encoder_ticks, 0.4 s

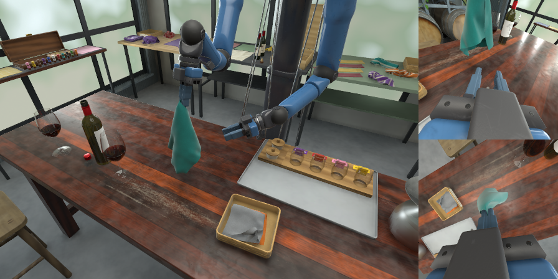R joints -16 27 101 -5 -112 22, 600 -84 352, 29 0 -96, -13 -99 -4, 2. L joints -15 -17 95 74 -30 -82, 457 5 174, 67 -68 -31, -71 -70 1, 31. Torso joints 839. Base. Camera 1130 426 724, -64 -49 -59, -60 80 -1
1865,2361,3194,1993,777,2293,2,1881,1860,3126,2895,1704,1113,31,839,0,0,2048

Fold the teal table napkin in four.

1866,2360,3194,1993,777,2293,4,1881,1860,3126,2895,1705,1113,31,839,0,0,2048
